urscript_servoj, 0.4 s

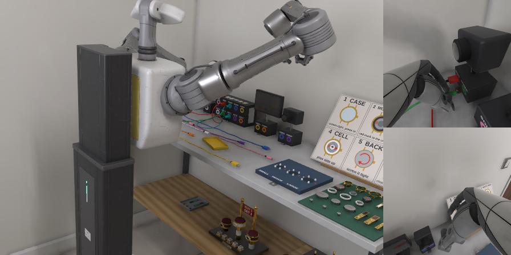R joints 120 73 -90 106 -102 72 -62, 646 -176 395, 41 41 -81, 71 -70 0, 22, tips 15 24 122, 17 77 124, 7 47 80, -11 44 71. L joints 85 73 -115 66 -114 49 -48, 712 634 33, 46 2 -89, 3 -100 0, 0, tips 18 -41 123, 19 -62 124, 7 -49 68, -11 -47 60. Torso joints 635. Base. Camera -720 -1198 655, 60 73 -32, 78 -62 6
servoj([2.0896, 1.2738, -1.5748, 1.8415, -1.7740, 1.2636, -1.0852]) # right
rq_move(201) # right
set_thumb([0.015, 0.024, 0.122]) # right
set_index([0.017, 0.077, 0.124]) # right
set_middle([0.007, 0.047, 0.080]) # right
set_ring([-0.011, 0.044, 0.071]) # right
servoj([1.4865, 1.2706, -2.0016, 1.1516, -1.9978, 0.8621, -0.8306]) # left
rq_move(255) # left
set_thumb([0.018, -0.041, 0.123]) # left
set_index([0.019, -0.062, 0.124]) # left
set_middle([0.007, -0.049, 0.068]) # left
set_ring([-0.011, -0.047, 0.060]) # left
set_torso([0.635])
set_base([0.000, 0.000, 0.0000])

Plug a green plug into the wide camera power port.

rq_move(200) # right
set_thumb([0.015, 0.023, 0.122]) # right
set_middle([0.006, 0.047, 0.079]) # right
servoj([1.4787, 1.2576, -1.9977, 1.1323, -1.9963, 0.8571, -0.8289]) # left
set_thumb([0.021, -0.064, 0.111]) # left
set_index([0.024, -0.039, 0.109]) # left
set_middle([0.007, -0.050, 0.065]) # left
set_ring([-0.011, -0.048, 0.058]) # left
set_base([0.000, 0.000, -0.0006])
